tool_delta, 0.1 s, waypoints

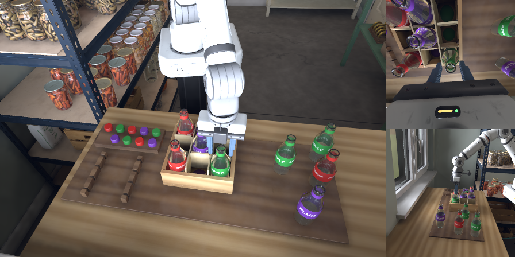R 45 538 425, 0 100 0, 98 0 -18, 43. Camera 702, -4 73 69, 100 5 0

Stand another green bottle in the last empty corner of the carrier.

R500500500500500499506
